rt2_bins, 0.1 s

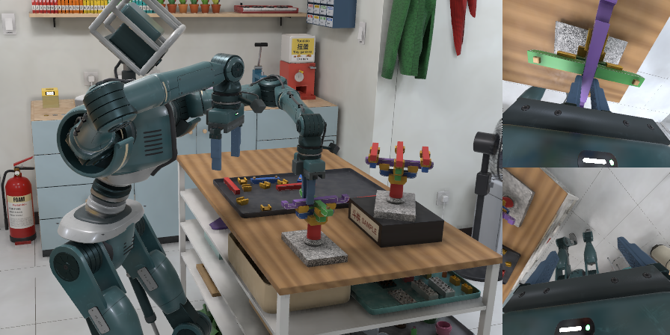R 378 -175 1143, 0 0 -100, 0 -100 0, 110. L 506 126 960, 1 1 -100, 62 -79 -1, 17. Base. Camera 885 -1493 1551, -31 91 -29, 95 33 2

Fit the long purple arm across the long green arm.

0 128 128 128 128 128 128 0 128 128 128 128 128 127 224 128 128 128
